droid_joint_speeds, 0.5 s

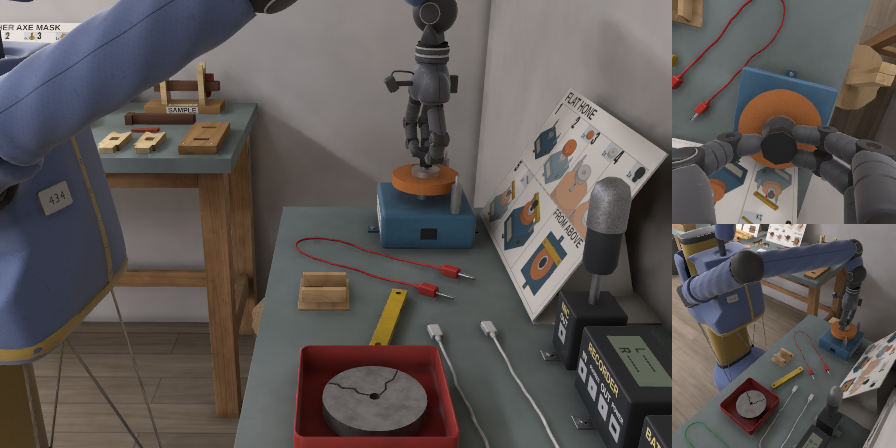R joints 123 -3 -104 76 -84 36 59, 752 218 147, -1 0 -100, -31 95 0, 30, tips 0 -34 159, 15 19 159, -15 18 159. Torso joints 466. Base. Camera 773 -1031 538, -14 91 -39, 99 15 0

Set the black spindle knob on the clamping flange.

[0.01, -0.01, -0.01, -0.03, -0.01, 0.01, 1.80, 0.90, 0.000, 0.000, 0.000, 0.000, 0.000, 0.000, 0.000, 0.000, 0.000, 0.000, 0.000, 0.000, 0.000]
